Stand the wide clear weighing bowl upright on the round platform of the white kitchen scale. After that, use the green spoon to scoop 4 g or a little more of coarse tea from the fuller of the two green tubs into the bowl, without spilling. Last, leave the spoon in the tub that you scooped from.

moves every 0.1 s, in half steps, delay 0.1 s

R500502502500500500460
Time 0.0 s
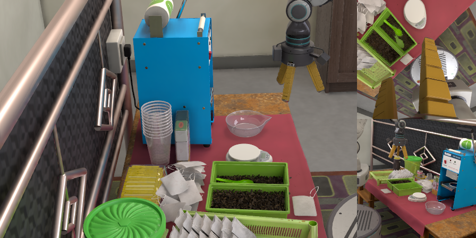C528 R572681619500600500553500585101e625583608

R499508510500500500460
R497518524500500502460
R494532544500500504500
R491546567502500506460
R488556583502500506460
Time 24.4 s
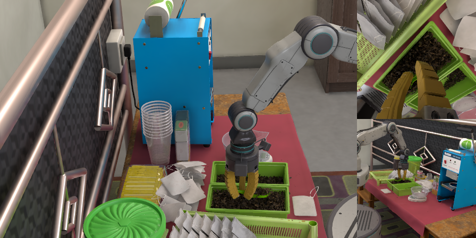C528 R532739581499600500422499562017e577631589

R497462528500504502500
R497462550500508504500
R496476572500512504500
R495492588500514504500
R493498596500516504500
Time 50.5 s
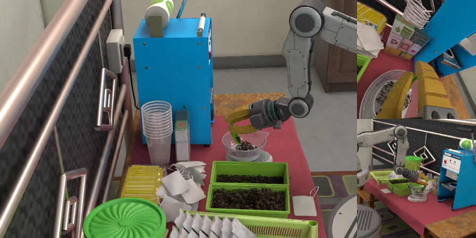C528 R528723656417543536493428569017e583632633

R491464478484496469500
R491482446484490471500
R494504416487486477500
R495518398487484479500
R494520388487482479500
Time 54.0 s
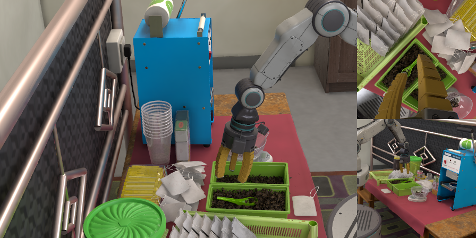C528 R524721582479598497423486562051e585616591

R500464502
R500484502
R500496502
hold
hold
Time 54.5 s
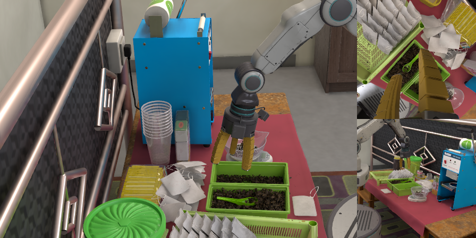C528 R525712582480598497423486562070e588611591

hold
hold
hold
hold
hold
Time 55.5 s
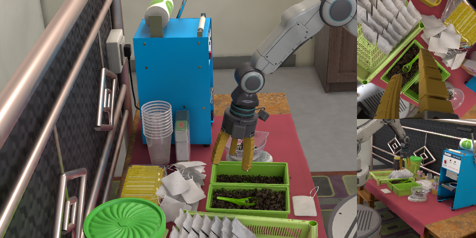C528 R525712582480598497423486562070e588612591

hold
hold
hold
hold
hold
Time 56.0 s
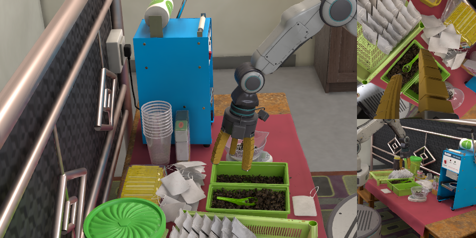C528 R525712582480598497423486562070e588612591

hold
hold
hold
hold
hold
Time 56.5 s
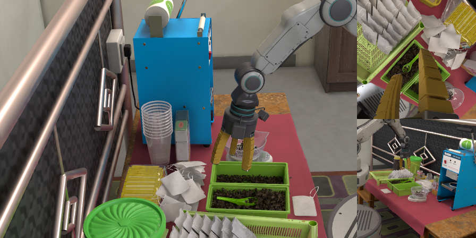C528 R525712582480598497423486562070e588612591

done
